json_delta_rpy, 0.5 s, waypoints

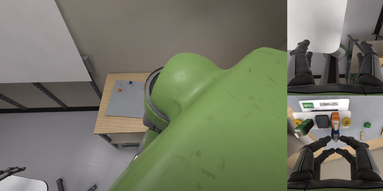R 139 -593 186, 4 -26 -97, 99 16 0, 20, tips 19 -17 147, 18 19 147, -18 8 143, -18 -7 143. L 515 322 202, 0 0 -100, 52 -85 0, 126, tips 18 74 147, 18 -74 147, -18 -74 147, -18 74 147. Base. Head -56 55. Camera 73 -61 800, 32 -47 -82, -83 -56 0

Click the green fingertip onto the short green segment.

{"right": {"position": {"x": 61.8, "y": -1.8, "z": 13.9}, "rotation": {"roll": 0.1, "pitch": 0.0, "yaw": 0.0}, "grip": 0.41, "thumb": {"thumb_x": 0.0, "thumb_y": -16.0, "thumb_z": 0.1}, "index": {"index_x": 0.0, "index_y": 15.5, "index_z": 0.0}, "middle": {"middle_x": 0.0, "middle_y": 24.2, "middle_z": 3.4}, "ring": {"ring_x": 0.0, "ring_y": -24.2, "ring_z": 3.4}}, "left": {"position": {"x": -0.1, "y": 0.3, "z": 0.0}}, "base": {"forward": -0.1, "left": -0.2, "turn_left": 0.0}}
